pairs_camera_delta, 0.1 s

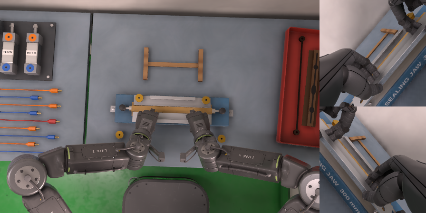R 107 48 1160, -3 -3 100, -23 -97 -3, 8, tips 13 25 105, 20 47 106, 5 44 104, -8 36 47, -18 35 43. L -24 45 1161, 5 -3 100, -28 96 4, 8, tips 13 -26 104, 20 -49 105, 5 -45 105, -8 -36 47, -18 -35 43. Base. Camera 1240, 0 -11 -99

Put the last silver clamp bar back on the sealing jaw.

R: position x=+0 y=-1 z=+4 rotation rx=+0.0 ry=+0.0 rz=-0.1 grip=-8 thumb thumb_x=+0 thumb_y=+12 thumb_z=-4 index index_x=-2 index_y=-10 index_z=-4 middle middle_x=+0 middle_y=-2 middle_z=-1 ring ring_x=+0 ring_y=+0 ring_z=+0 little little_x=+1 little_y=-1 little_z=+1 | L: position x=+0 y=-1 z=+3 grip=-8 thumb thumb_x=+1 thumb_y=-12 thumb_z=-4 index index_x=-1 index_y=+5 index_z=-2 middle middle_x=+0 middle_y=+5 middle_z=-3 ring ring_x=+0 ring_y=+0 ring_z=+0 little little_x=+0 little_y=+0 little_z=+0 | base forward=+0 left=+0 turn_left=+0.0
